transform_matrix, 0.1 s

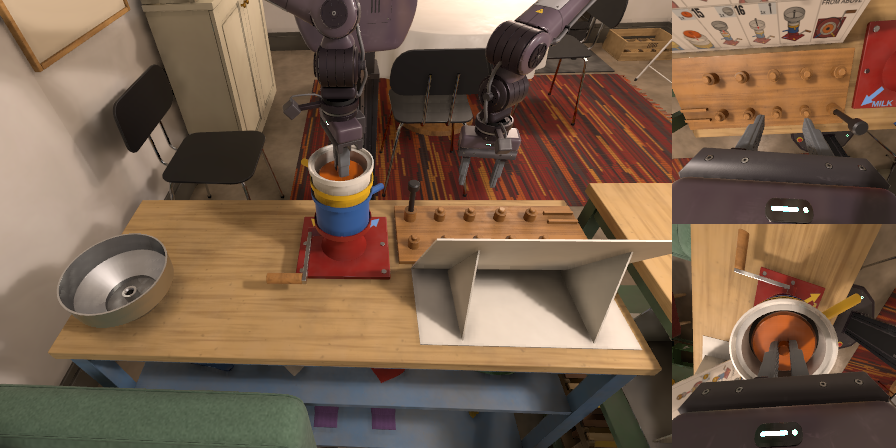R 448 -41 233, -1 0 -100, -95 -32 0, 14. L 412 260 160, 0 0 -100, -19 -98 0, 55. Base. Camera 1072 -38 691, -71 -2 -70, 1 100 -4
right matrix: 0.317 -0.949 -0.006 0.448 -0.949 -0.317 0.002 -0.041 -0.004 0.004 -1.000 0.233; gripper: 0.014
left matrix: 0.981 -0.194 -0.002 0.412 -0.194 -0.981 0.003 0.260 -0.003 -0.002 -1.000 0.160; gripper: 0.055
base: 0.000 0.000 0.000

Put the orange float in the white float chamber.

right matrix: 0.316 -0.949 -0.009 0.448 -0.949 -0.316 0.005 -0.041 -0.007 0.007 -1.000 0.233; gripper: 0.036
left matrix: 0.981 -0.194 -0.002 0.412 -0.194 -0.981 0.003 0.260 -0.003 -0.003 -1.000 0.160
